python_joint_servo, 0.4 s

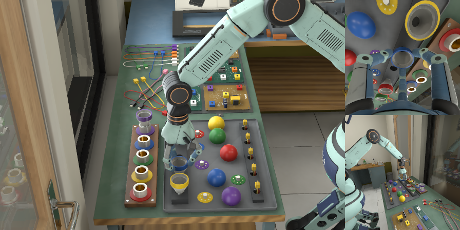R joints -8 35 93 -2 44 15, 517 70 72, 1 0 -100, 99 -11 1, 49, tips 0 -32 147, 28 16 147, -28 17 147. Torso joints 256. Base. Camera 504 1289 1061, 2 -83 -56, -100 0 -3
arm.servo_j([-0.131, 0.603, 1.622, -0.037, 0.760, 0.268])
arm.gripper.move(0.049)
arm.move_thumb(0.000, -0.032, 0.147)
arm.move_index(0.028, 0.016, 0.147)
arm.move_middle(-0.028, 0.017, 0.147)
torso.move(0.256)
base.move(0.000, 0.000, 0.000)

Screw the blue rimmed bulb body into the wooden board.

arm.servo_j([-0.131, 0.598, 1.622, -0.036, 0.763, 0.268])
arm.gripper.move(0.032)
arm.move_thumb(0.000, -0.022, 0.144)
arm.move_index(0.017, 0.010, 0.143)
arm.move_middle(-0.016, 0.009, 0.143)
